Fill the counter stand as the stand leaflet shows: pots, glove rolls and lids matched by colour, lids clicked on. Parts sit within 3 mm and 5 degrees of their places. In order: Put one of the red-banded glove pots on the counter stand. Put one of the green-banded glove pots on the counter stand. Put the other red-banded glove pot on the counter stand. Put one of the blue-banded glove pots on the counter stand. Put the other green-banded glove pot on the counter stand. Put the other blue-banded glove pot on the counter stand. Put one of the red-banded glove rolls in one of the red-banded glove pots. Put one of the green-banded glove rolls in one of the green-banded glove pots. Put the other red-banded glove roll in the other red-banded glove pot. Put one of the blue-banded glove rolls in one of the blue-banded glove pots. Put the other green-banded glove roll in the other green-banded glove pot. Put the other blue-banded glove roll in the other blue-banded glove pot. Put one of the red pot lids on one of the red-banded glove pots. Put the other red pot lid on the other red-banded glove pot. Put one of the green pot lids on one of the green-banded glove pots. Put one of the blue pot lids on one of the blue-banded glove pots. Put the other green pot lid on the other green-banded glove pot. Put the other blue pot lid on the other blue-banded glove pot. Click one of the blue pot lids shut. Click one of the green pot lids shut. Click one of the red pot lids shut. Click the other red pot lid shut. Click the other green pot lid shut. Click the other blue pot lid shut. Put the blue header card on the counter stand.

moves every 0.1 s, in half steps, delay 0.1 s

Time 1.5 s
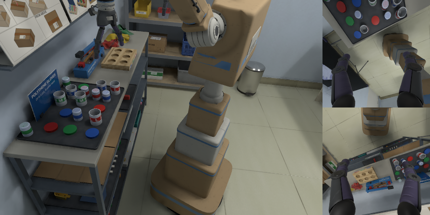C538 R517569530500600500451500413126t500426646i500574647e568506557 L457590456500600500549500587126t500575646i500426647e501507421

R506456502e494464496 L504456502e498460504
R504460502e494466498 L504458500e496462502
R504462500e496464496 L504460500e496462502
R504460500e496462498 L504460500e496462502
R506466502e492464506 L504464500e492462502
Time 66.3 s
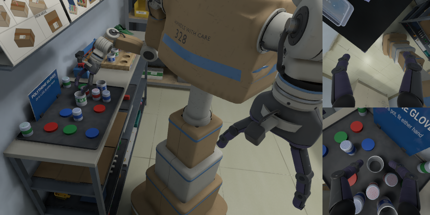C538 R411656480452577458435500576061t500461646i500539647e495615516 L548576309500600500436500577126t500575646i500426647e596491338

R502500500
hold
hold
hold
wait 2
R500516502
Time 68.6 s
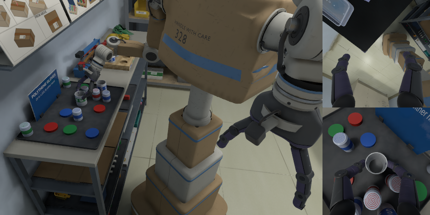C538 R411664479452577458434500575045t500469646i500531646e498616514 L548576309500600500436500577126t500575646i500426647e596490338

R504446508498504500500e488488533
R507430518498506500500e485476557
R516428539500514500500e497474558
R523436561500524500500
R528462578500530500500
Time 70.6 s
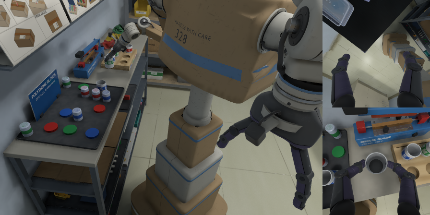C538 R435648557441577523537501593045t500469646i500531646e528608524 L548576309500600500436500577126t500575646i500426647e596490337

R531502598502534500500
R531504598500534500500
R531504596500532500500
R531502598502530500500
R531502598502528500500
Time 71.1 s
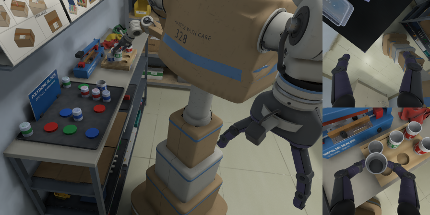C538 R444650584451577540564501577045t500469646i500531646e526606529 L548576309500600500436500577126t500575646i500426647e596490337

R531506596502526500500
R524508577502520500500
R519508561502516500500
R510508535502510500500
R505504514
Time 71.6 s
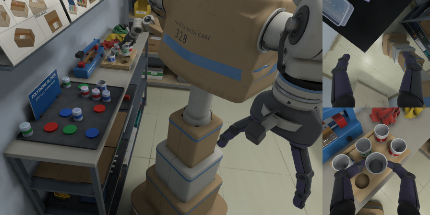C538 R450653605459577549577501563045t500469646i500531646e523604534 L548576309500600500436500577126t500575646i500426647e596491337

R502502504
R502500500
hold
hold
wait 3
R500496498
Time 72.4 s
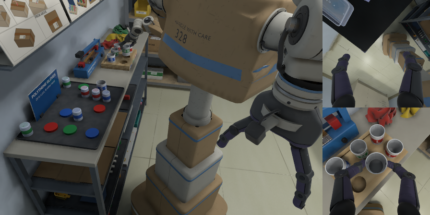C538 R451654607460577550579500562045t500469646i500531646e522604534 L548576309500600500436500577126t500575646i500426647e596490337

hold
R502498500
hold
R502498500
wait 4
R502508502
R504520502
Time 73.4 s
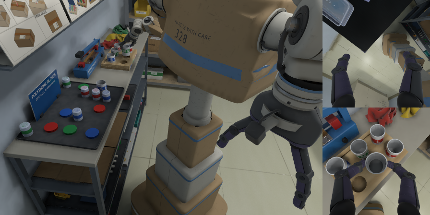C538 R451654607460577550579500562045t500469646i500531646e522604534 L548576309500600500436500577126t500575646i500426647e596490337

R502520500
R502520500
R502520500
R502518500
R502510498
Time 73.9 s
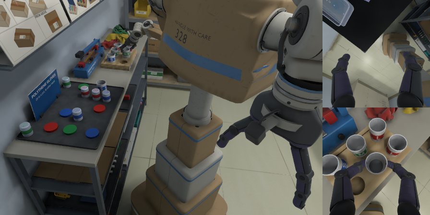C538 R451660607460577550579501562045t500469646i500531646e522605533 L548576309500600500436500577126t500575646i500426647e596490337

hold
R502498500
hold
Rt500516495i500478494
Rt500506499i500492499
Rt500499500i500501500
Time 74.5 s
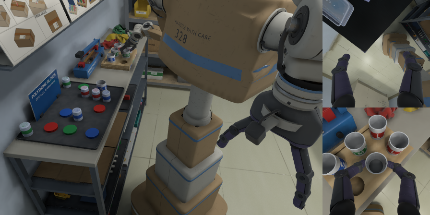C538 R451661607460577550579500562046t500469646i500531646e521605532 L548576309500600500436500577126t500575646i500426647e596490337

Rt500497500i500503500
Rt500495500i500504500
hold
Rt500497500
hold
Rt500499500i500501500
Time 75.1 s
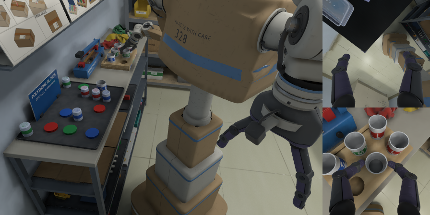C538 R451661607460577550579500562057t500463646i500536646e521605532 L548576309500600500436500577126t500575646i500426647e596490337

hold
Ri500501500
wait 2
R500480496t500498500i500502500e506494506
R499462486500498500500
R494454464500492500500
R489456439500486500500
R486466417500480502500
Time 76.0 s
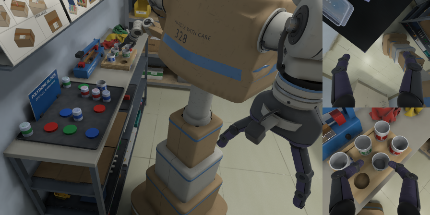C538 R449652599457576548575500566060t500461646i500538646e525605531 L548576309500600500436500577126t500575646i500426647e596490337

R483478403500476502500
R479490397502474502500
R481498399500472502500 L502498500
R481502399500470504500e526506465
R479504397500468504500
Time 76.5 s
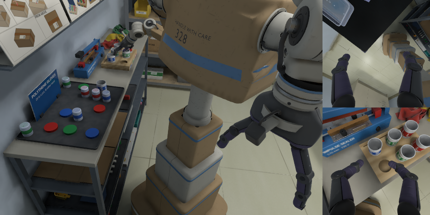C538 R444650571445575538557500582060t500461646i500538646e532608519 L548576309500600500436500577126t500575646i500426647e596491337

R481504399500466502500
R481504401500464502500
R481504403500464504500
R483504407500464504500
R483504411500464502500
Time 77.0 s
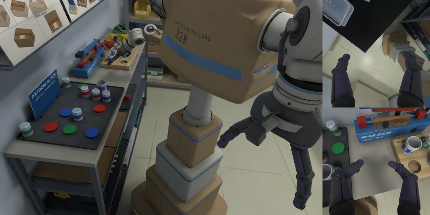C538 R439651545435573521530500595060t500461646i500538646e536610512 L548576309500600500436500577126t500575646i500426647e596491338

R484502415498464502500
R484502421498462502500
R484504423500462502500
R486506423500464502500
R486508427498464504500
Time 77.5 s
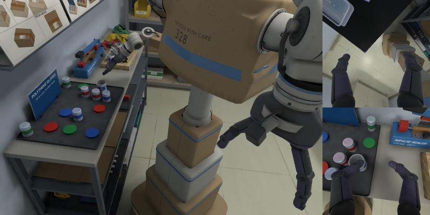C538 R433652519431572495493500600060t500461646i500538646e535610510 L548576309500600500436500577126t500575646i500426647e596491338

R489512441498470502500
R492512458498478502500
R495510476498486500500
R499508490500492500500
R500504498
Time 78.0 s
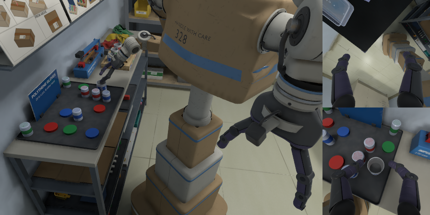C538 R431655508432571482474500597060t500461646i500538646e533611510 L548576309500600500436500577126t500575646i500426647e596491338

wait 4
R502500504
hold
hold
R500498502
hold
hold
hold
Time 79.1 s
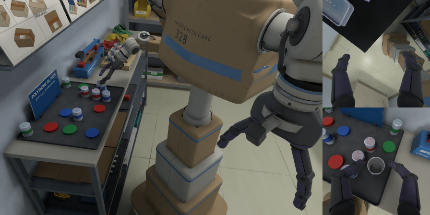C538 R431656508432571482474500597060t500461646i500538646e532612510 L548576309500600500436500577126t500575646i500426647e596491338

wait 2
R502518502
R500538502
R500536500
R502526500t500505500i500495500
R502516502
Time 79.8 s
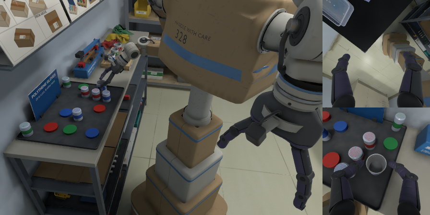C538 R431664508432571481474500596059t500462646i500538646e532613507 L548576309500600500436500577126t500575646i500426647e596491338

Rt500505500
Rt500505500i500495500
Rt500505500i500495500
Rt500505500i500495500
Rt500506499i500490498
Rt500514496i500479494
R500500502t500520494i500470490
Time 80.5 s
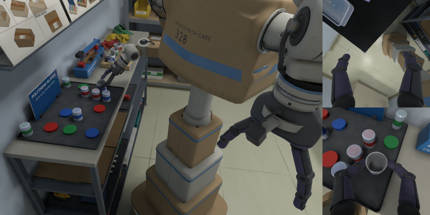C538 R431665508432571482474500597047t500468646i500532647e532613506 L548576309500600500436500577126t500575646i500426647e596491338

hold
Rt500521494i500470490
R502496502
R503488510500504500500
R505480520500510500500
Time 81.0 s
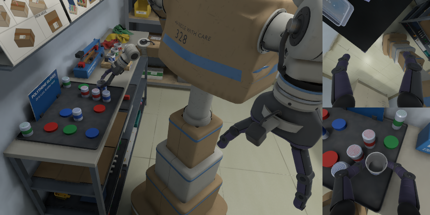C538 R431664508432571482474500597045t500469646i500531646e532613506 L548576309500600500436500577126t500575646i500426647e596491338

R510476539498516500500
R515476555500524500500
R518480567500530500500
R520482577500534500500
R520484583500536500500
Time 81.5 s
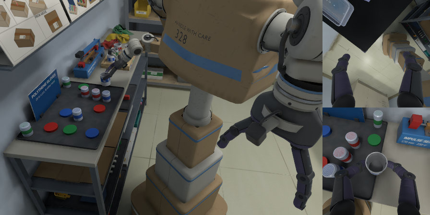C538 R434659522430571496495500600045t500469646i500531646e536611507 L548576309500600500436500577126t500575646i500426647e596491338

R520486585500536500500e515488511
R521488589500536500500e513488517
R523488593502536500500
R521488591502534502500
R523486595500534500500
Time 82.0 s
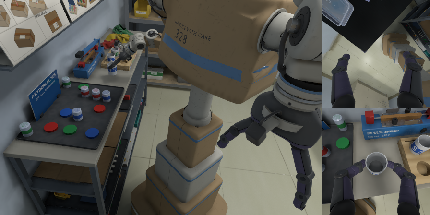C538 R440655547432571520528500596045t500469646i500531646e539608510 L548576309500600500436500577126t500575646i500426647e596491337

R523488597500534500500
R523488599502532500500
R523488599502530500500
R523490597500526500500e480498529
R518496579500520500500e479502521
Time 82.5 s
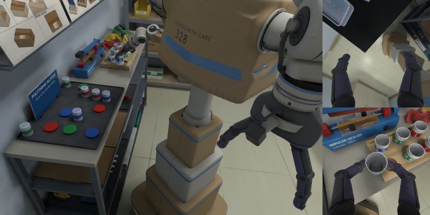C538 R447653577442571540557501582045t500469646i500531646e535607518 L548576309500600500436500577126t500575646i500426647e596491337

R513500559500516500500
R510502537502510500500
R507504514502504498500
R504502504
R500500502500502500500
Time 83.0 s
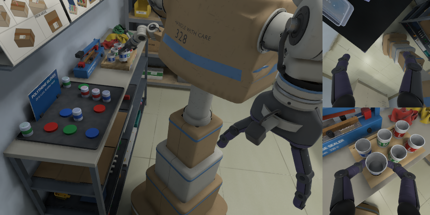C538 R449654586446571545563500577045t500469646i500531646e533607520 L548576309500600500436500577126t500575646i500426647e596491337

hold
hold
R502498500
hold
R502498498
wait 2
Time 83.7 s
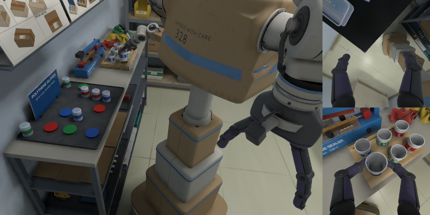C538 R449654585446571545564500577045t500469646i500531646e533608520 L548576309500600500436500577126t500575646i500426647e596491337

hold
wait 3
R502508500
R504518500
R504520502
R502520500
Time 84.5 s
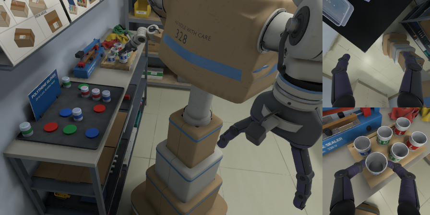C538 R449656585446571545564500577045t500469646i500531646e533608519 L548576309500600500436500577126t500575646i500426647e596491337

R502520500
R502520500
R502512502
hold
hold
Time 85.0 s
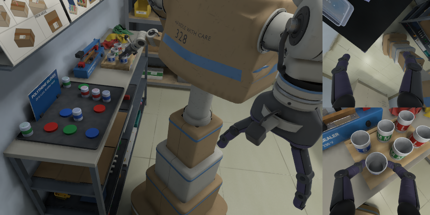C538 R449661585446571545564500577045t500469646i500531646e532609518 L548576309500600500436500577126t500575646i500426647e596491337

hold
hold
hold
R498498502
hold
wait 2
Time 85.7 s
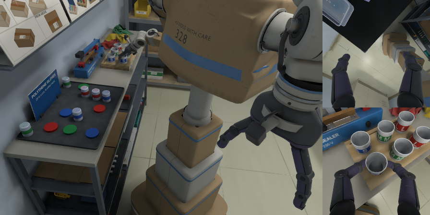C538 R449661586446571545564500577045t500469646i500531646e531609518 L548576309500600500436500577126t500575646i500426647e596491337

Rt500510498i500484497
Rt500501500i500499500
Rt500498500i500502500
Rt500496500i500504500
Rt500496500i500504500
hold
Rt500497500
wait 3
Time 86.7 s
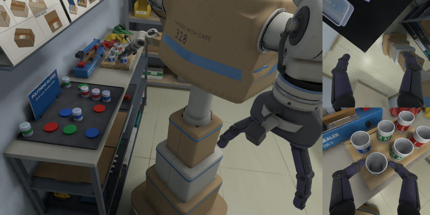C538 R449661585446571545564500577057t500463646i500537646e531609518 L548576309500600500436500577126t500575646i500426647e596491337

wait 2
R500482496500498500500
R497464488t500504500i500496500
R488460465498494500500t500505499i500492499
R475462441498488500500t500504500i500496500
R466478422498484498500t500507499i500490499
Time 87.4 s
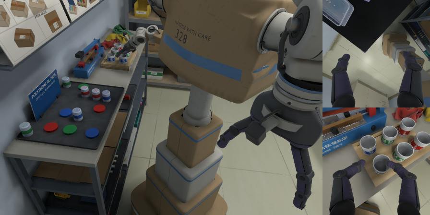C538 R447654580444571543561500579049t500466646i500532646e533609518 L548576309500600500436500577126t500575646i500426647e596491337

R463494412498482498500t500500501i500501501
R461500408498480498500
R461500408498478498500
R459500406498476498500t500499500
R461500406498474498500
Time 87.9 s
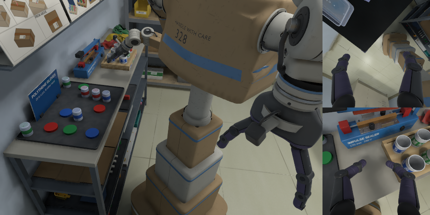C538 R435653552439573530543500590048t500467646i500532647e531612509 L548576309500600500436500577126t500575646i500426647e596491337

R461500408496474498500
R461502408496472498500
R461502408498470498500
R461500408498472498500
R461500408498472498500
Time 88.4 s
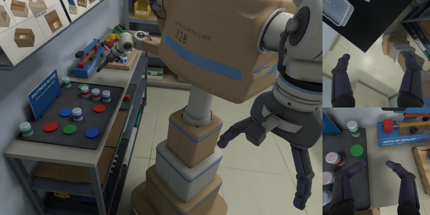C538 R424654525435575512519500598048t500467646i500532647e525616505 L548576309500600500436500577126t500575646i500426647e596491337

R461502408500472498500
R461504406500472498500e465510486
R461506408498474498500e463510488
R468510426498480498500e469508488
R479512449500486498500
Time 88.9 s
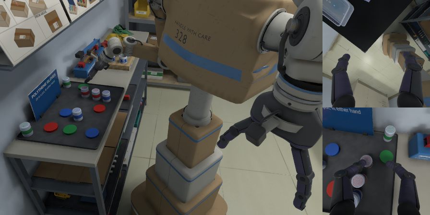C538 R414655502436576498497500600048t500467646i500532647e517618502 L548576309500600500436500577126t500575646i500426647e596491337

R488510469500492500500
R495508488500496500500
R500504498
hold
hold
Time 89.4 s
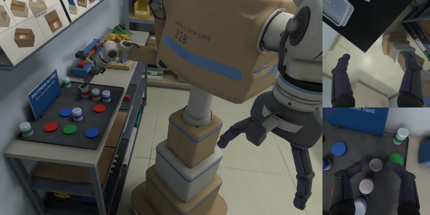C538 R411658496436577494491500600048t500467646i500532647e515619500 L548576309500600500436500577126t500575646i500426647e596491338

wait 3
R502514502
R502530502
R502532502
R502524500t500505500i500494500
R502514500
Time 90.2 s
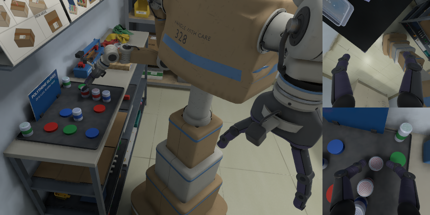C538 R411663496437577494491500600048t500467646i500532647e516618500 L548576309500600500436500577126t500575646i500426647e596491338

Rt500505500
R502500502t500505500i500494500
Rt500506500i500494500
Rt500501499i500498499
Rt500505498i500491497
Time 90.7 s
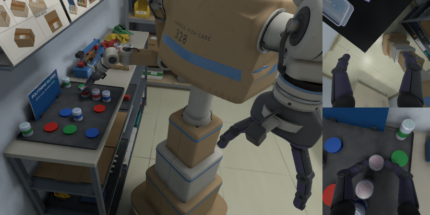C538 R411665496436577494491500600036t500474647i500527648e516618500 L548576309500600500436500577126t500575646i500426647e596491338

Rt500509497i500485495
Rt500512497i500483495
hold
Ri500483495
R502496504
R501486510498504500500
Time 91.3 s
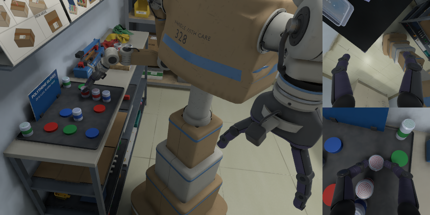C538 R412665496436577494491500600034t500474646i500525646e516618500 L548576309500600500436500577126t500575646i500426647e596491338

R505476522498508500500
R508468546500514500500
R512466569500522500500
R515468587500530500500
R517470599500534500500
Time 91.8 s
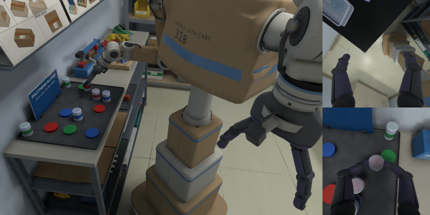C538 R413659506436577501503501600034t500474646i500525646e517618501 L548576309500600500436500577126t500575646i500426647e596491338

R516470607500536500500
R516472607500536500500e493498520
R516474605502536500500e489498521
R516474607502534500500e481500519
R516474607500532500500e471502518
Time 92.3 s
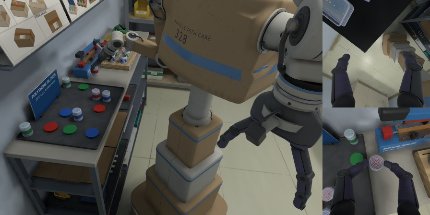C538 R418652537441577524538501592034t500474646i500525646e514618506 L548576309500600500436500577126t500575646i500426647e596491337

R516474607500532500500
R518474607500530498500
R518472607502530498500
R518474605502528500500
R518472607502526500500
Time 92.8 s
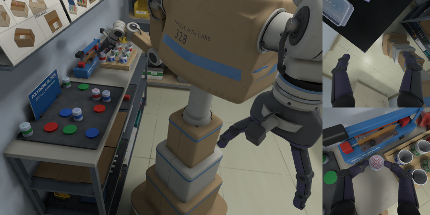C538 R422646564449577538561501579034t500474646i500525646e505618510 L548576309500600500436500577126t500575646i500426647e596491337

R518472605500524500500e473480555
R518472607500524500500e479476561
R518474605502522500500
R518474605502520500500
R518474607502520500500
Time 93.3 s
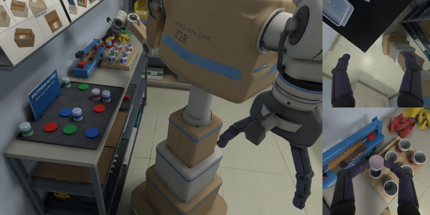C538 R427640594459577549577501563034t500474646i500525646e498612524 L548576309500600500436500577126t500575646i500426647e596491337

R518476607502520498500
R518486607502518498500
R519500601502516500500e493446564
R516520575502512500500
R511534549
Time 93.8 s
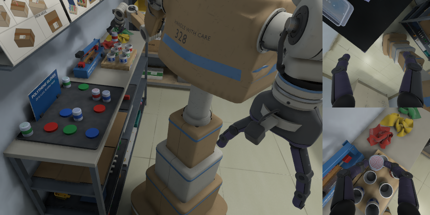C538 R431637625469577555588501548034t500474646i500525646e493597544 L548576309500600500436500577126t500575646i500426647e596491337

R509528522502502500500
R506514506502502500500
R504506500
hold
hold
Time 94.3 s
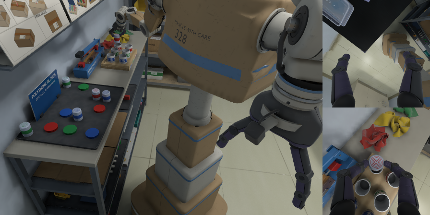C538 R432643630470577556589501546034t500474646i500525646e492596545 L548576309500600500436500577126t500575646i500426647e596491337

hold
hold
hold
R504496496
hold
hold
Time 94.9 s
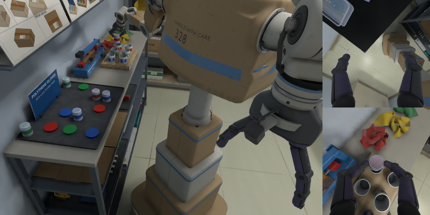C538 R432643629470577556589500546034t500474646i500525646e493596545 L548576309500600500436500577126t500575646i500426647e596491337

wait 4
R506508502
R506524504
R504540502
R504544500
R504542498
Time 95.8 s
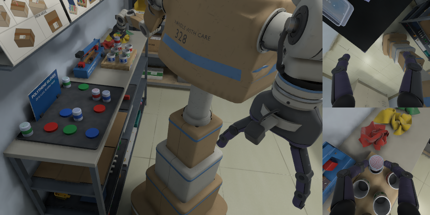C538 R433650630470577556589500546034t500474646i500525646e491596545 L548576309500600500436500577126t500575646i500426647e596491337

R504530498
R504514498
hold
hold
Rt500506498i500492498
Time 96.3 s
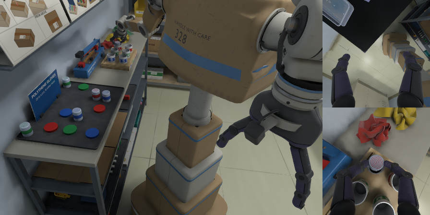C538 R433656630470577556589500546034t500474646i500525646e491596544 L548576309500600500436500577126t500575646i500426647e596491337

Rt500499500i500499500
R502496500t500498500i500502500
Rt500496500i500504500
Rt500494500i500507500
hold
Rt500497500i500504500
Ri500501500
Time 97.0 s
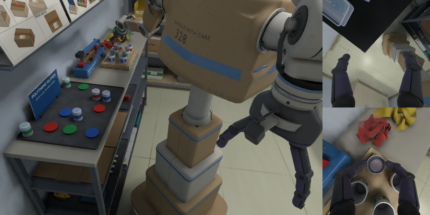C538 R433656630470577556589500546047t500468646i500531647e490596544 L548576309500600500436500577126t500575646i500426647e596491337

R502494500
R502492500
R504488500
R504486498
R504486498
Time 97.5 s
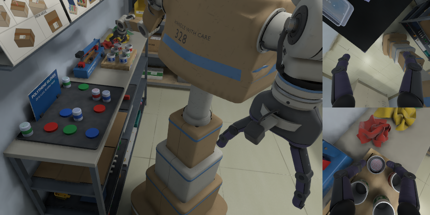C538 R433655630470577556589500546049t500467646i500532647e491596545 L548576309500600500436500577126t500575646i500426647e596491337

hold
hold
hold
R499486488500498500500
R496476470500494500500
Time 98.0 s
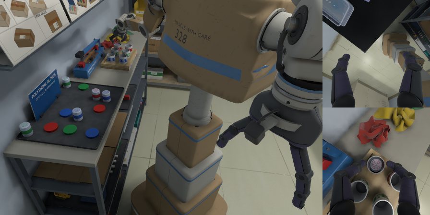C538 R433653629470577556588500547049t500467646i500532647e491597544 L548576309500600500436500577126t500575646i500426647e596491337

R491478443500492500500e529530474
R486486421500488500500e532538464
R481492407500484500500e530540454
R479498401500482502500e527538451
R479500397498480502500
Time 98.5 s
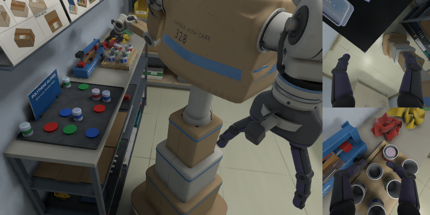C538 R428650607463577553582500557049t500467646i500532647e500607533 L548576309500600500436500577126t500575646i500426647e596491337

R479502397498480500500
R479504399500478500500
R479504399500478500500
R479504397498476500500e520518461
R479504399498474500500e520514467
